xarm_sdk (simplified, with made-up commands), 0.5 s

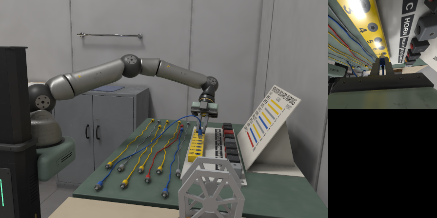R 249 -584 90, -63 11 -77, -16 -99 -1, 14. Base. Camera -896 -620 413, 97 16 -21, 17 -98 3
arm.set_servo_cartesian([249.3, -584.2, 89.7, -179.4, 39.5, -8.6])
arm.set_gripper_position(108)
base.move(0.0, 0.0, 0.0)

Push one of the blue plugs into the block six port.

arm.set_servo_cartesian([250.1, -583.3, 69.7, -179.3, 39.5, -8.6])
arm.set_gripper_position(0)
